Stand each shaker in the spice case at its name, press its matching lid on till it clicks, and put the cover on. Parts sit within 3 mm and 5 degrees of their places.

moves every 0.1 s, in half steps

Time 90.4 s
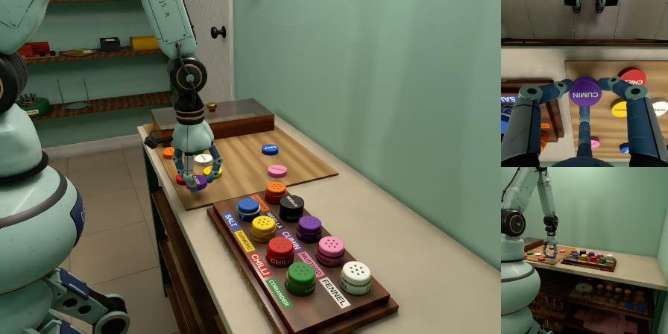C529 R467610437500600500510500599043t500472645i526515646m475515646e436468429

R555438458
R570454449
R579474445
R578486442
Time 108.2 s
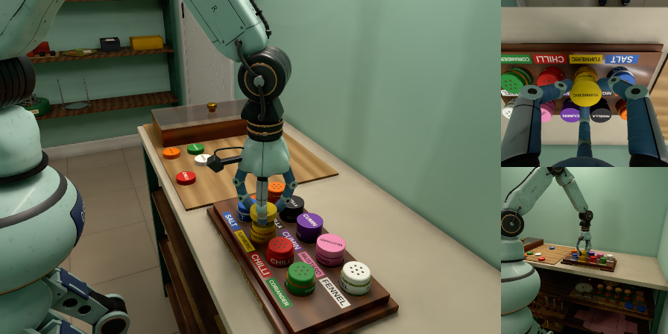C529 R504601394500600500510500599043t500472646i527515646m474515646e447474406

hold
R501514503
R501528503
R502528501
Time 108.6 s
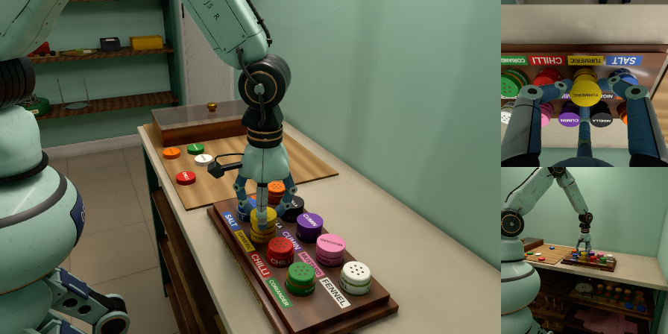C529 R504605394500600500510500599043t500472646i526515646m474515646e449476406

R500518500
R500510500
Ri470485484
R500500500
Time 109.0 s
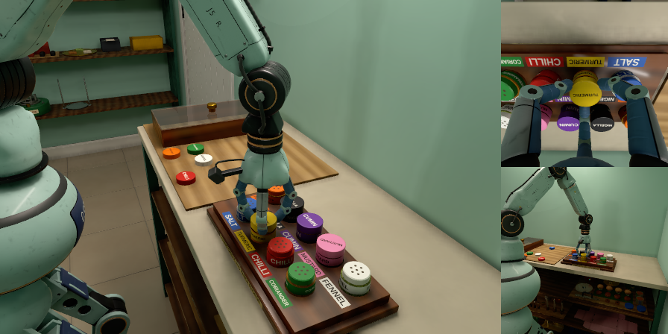C529 R504607394500600500510500599043t500472646i526515646m474515646e450477406

hold
R500500500
R500508500
R500518500
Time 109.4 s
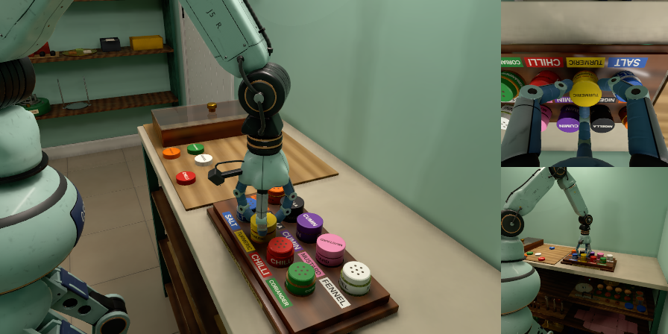C529 R504608394500600500510500599043t500472645i526515646m474515646e450477406

R500524500
R500528500
R500528500i472483485
hold
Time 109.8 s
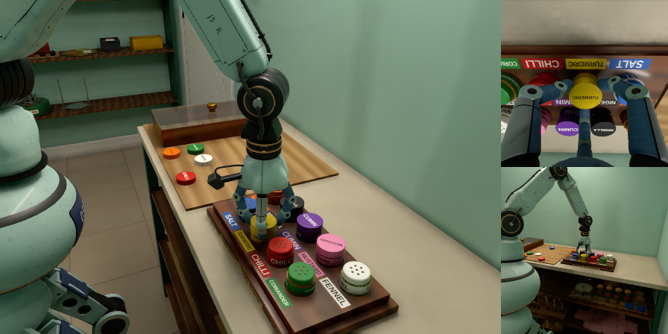C529 R504610394501600500510500599042t500473645i526514645m474515645e452479405

hold
R500506500t500516494i478488491m522487490
R500494500t500506498i492496498m508495498
R500494500t500499500i500501500m499500500
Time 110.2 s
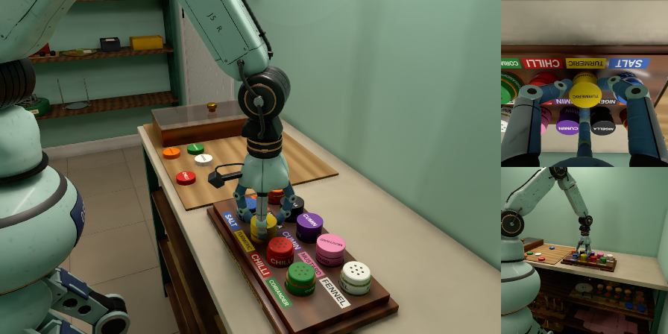C529 R504609394500600500510500599044t500472646i527514646m473516646e451478406

R500494500t500497500i502502500m498501500
R499488502t500496500i503502500m497502500
R496482505t500483500i514508500m487508500
R483470521i513508500
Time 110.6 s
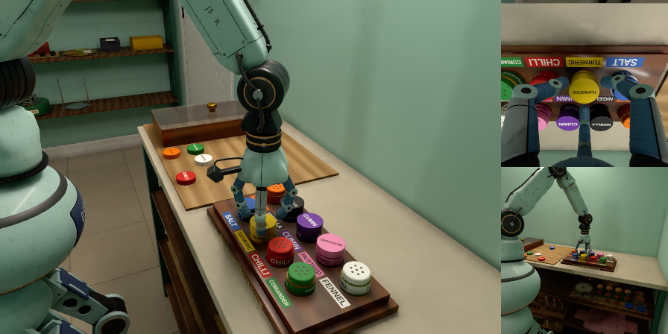C529 R503607394500600500510500599056t500465646i532518646m469519646e450477406

R470460541t500489500i509506500m491505500
R455464563t500496501i503502501
R441476578
R435486586
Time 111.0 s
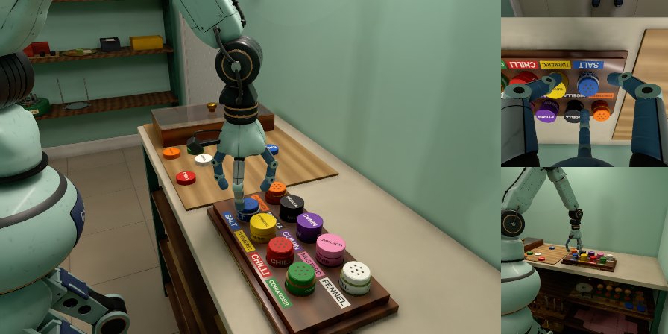C529 R492599409501600499510501599078t500453647i541523647m460523646e440468413

R434492588
R435498586
R437500587
R433500590
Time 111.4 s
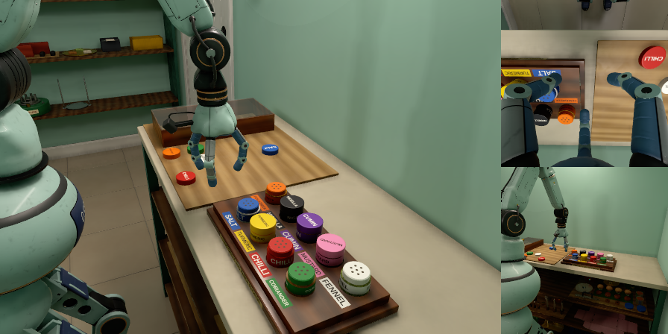C529 R477598429501600499510501599078t500453647i541523647m460523646e431463421

R434502588
R435506586504500502500
R438514586
R438530584
